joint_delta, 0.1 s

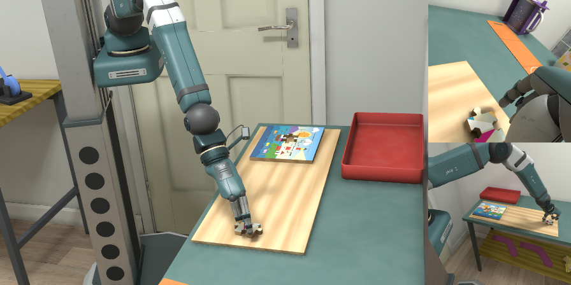R joints 68 65 76 -1 19, 342 -645 42, 21 0 -98, 11 -99 2, 50, tips 15 2 124, 15 91 126, 7 43 74. Torso joints 701. Camera 304 -1659 699, -1 91 -42, 99 -4 -10

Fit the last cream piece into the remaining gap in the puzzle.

R508495558394680501t500500500i500500500m500500500
